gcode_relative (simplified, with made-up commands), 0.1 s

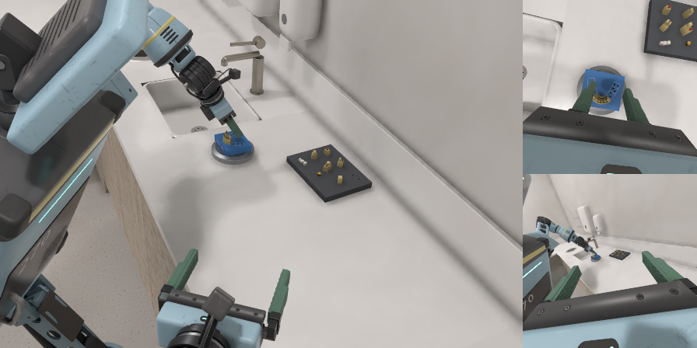R 488 -151 401, 3 100 -7, 100 -3 1, 110. L 271 633 92, 39 30 -87, 60 -80 -1, 49. Base. Camera 604 -612 917, -16 78 -61, 97 23 5

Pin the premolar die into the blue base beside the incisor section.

T2 G91 G1 X22.4 Y1.3 Z3.7 A0.1 B0.0 C-3.4 S27.7
